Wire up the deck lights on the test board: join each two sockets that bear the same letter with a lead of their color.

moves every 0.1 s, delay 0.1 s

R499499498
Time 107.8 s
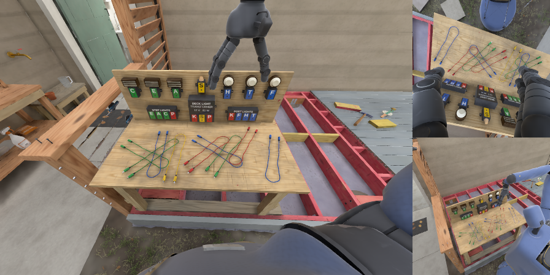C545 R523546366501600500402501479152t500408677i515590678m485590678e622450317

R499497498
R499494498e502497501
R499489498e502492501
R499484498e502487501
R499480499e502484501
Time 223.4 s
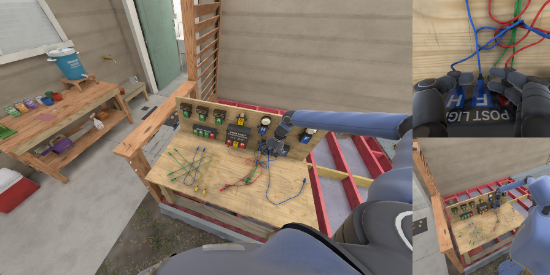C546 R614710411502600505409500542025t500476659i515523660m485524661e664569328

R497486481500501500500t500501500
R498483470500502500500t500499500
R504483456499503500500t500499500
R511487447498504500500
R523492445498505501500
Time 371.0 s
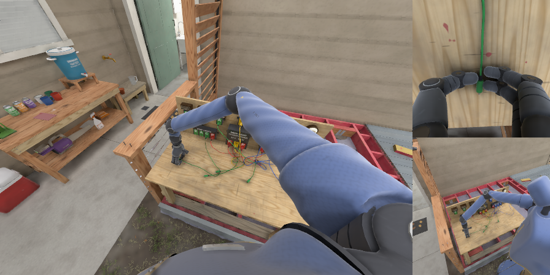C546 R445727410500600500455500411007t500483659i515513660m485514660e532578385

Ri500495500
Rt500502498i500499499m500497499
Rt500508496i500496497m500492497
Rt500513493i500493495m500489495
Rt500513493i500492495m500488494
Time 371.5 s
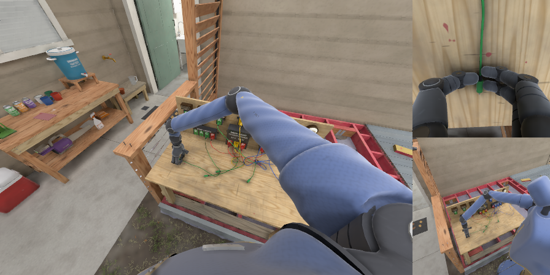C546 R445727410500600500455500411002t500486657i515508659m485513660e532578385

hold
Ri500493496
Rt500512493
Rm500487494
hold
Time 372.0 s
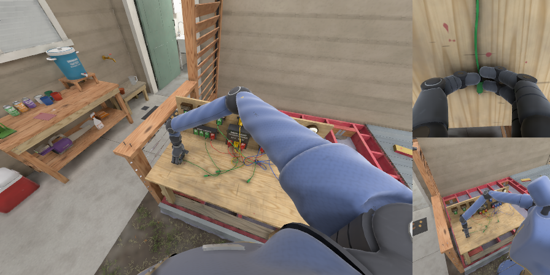C546 R445727410500600500455500411000t500487658i515506658m485513660e532578385

hold
R499494499
R499486499500502500500
R500475500500507500500
R500466503500512500500
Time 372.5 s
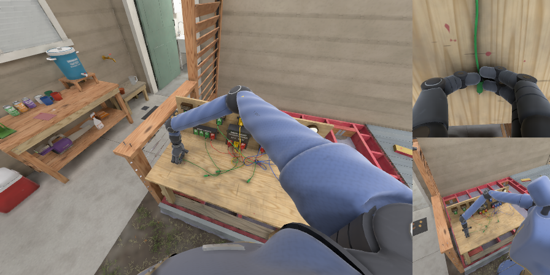C546 R445724410500600500453500412000t500487658i515506658m485513660e534575386

R501457511500520500500
R500451518500528501500e511482504
R501451526500532501500e509483503
R501453532500532500500e503486502
R501456535500532500500e497488502
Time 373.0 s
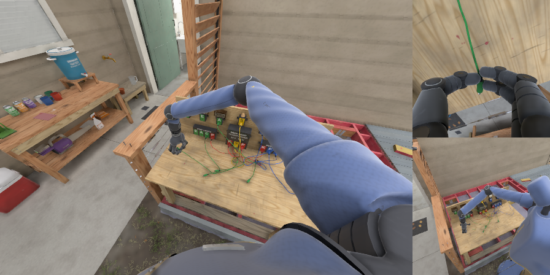C546 R446701420499600502419500442000t500487658i515506658m485513660e540566388

R501457537500532500500
R502457540501532500500e491487501
R503460540501532500500e484477501
R504464542501532499500e478476498
R505468542501530499500e474479498
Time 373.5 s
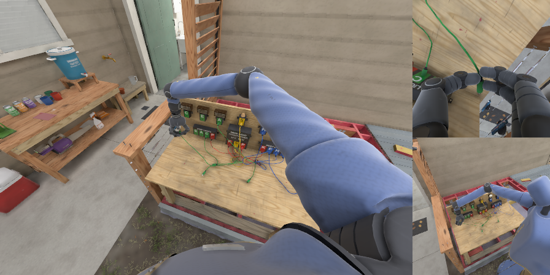C546 R447679441500600503400500498000t500487658i515506658m485513660e536555388

R506478538501524499500e475490497
R506484534502518500500e479496498
R506493524502511500500e484504498
R504496515
R501502504
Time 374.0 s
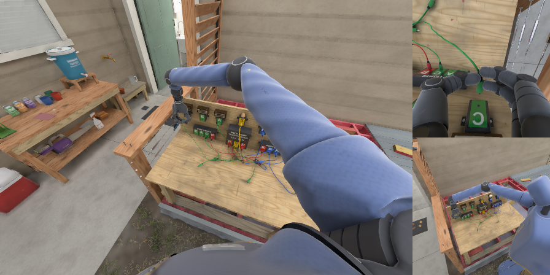C546 R451672459501600504405500533000t500487658i515506658m485513660e529553387

R500500500
hold
hold
hold
R499498499500501500500
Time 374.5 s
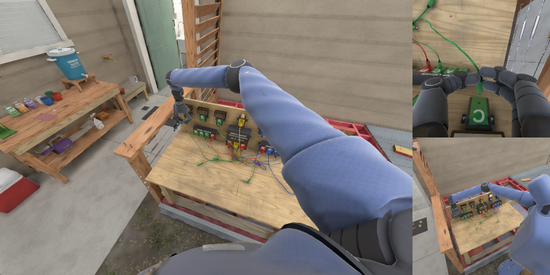C546 R451673460502600505405500532000t500487658i515506658m485513660e529553387

R500498500
R500499502
R501499503
R501499503
R501498502
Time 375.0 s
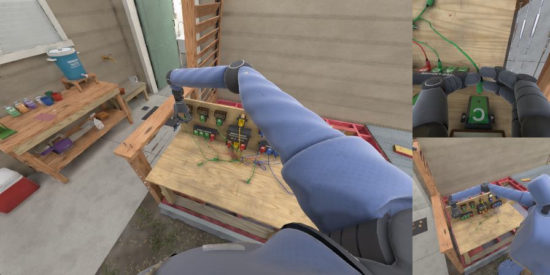C546 R452673462502600504406500533000t500487658i515506658m485513660e528554387

R500498502
R500498502
R501499503501501500500
R501499503
R501498503
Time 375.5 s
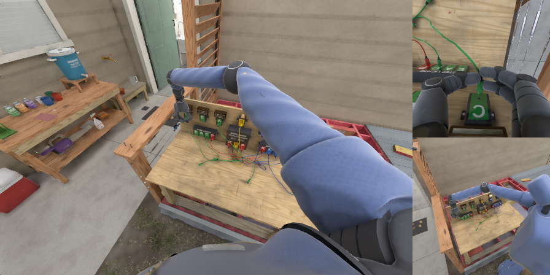C546 R453673464502600505406500534000t500487658i515506658m485513660e527554387

R501498503
R501498503
R501499502
R501498503
R501498503
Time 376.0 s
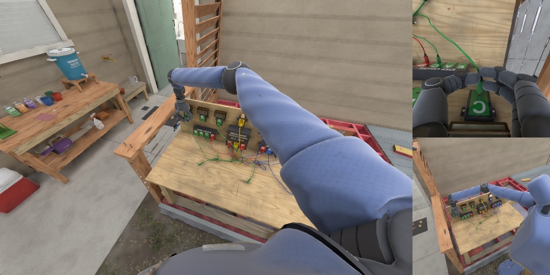C546 R454673467501600505406500534000t500487658i515506658m485513660e525555387

R501498503
R502498504
R503498505
R503499506
R503499507
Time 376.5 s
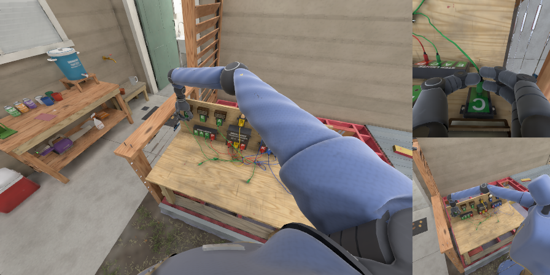C546 R454673469501600505406500534000t500487658i515506658m485513660e524556387

R504498508
R505498509
hold
R500498499
hold
